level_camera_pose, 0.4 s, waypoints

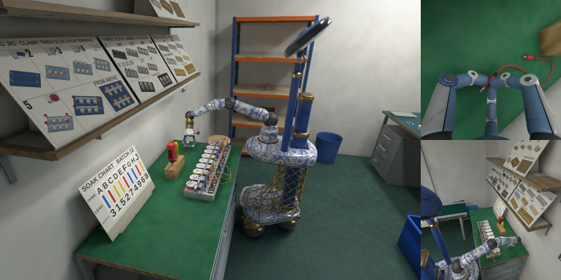R -171 806 1531, -3 88 -48, -89 -24 -38, 5, tips 0 -13 132, 6 3 129, -9 7 132. Base. Camera 837, 0 43 90, 100 0 0
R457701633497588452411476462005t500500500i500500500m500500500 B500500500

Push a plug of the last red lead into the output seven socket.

R465703642509586449422474443000t500507496i500500501m506490492
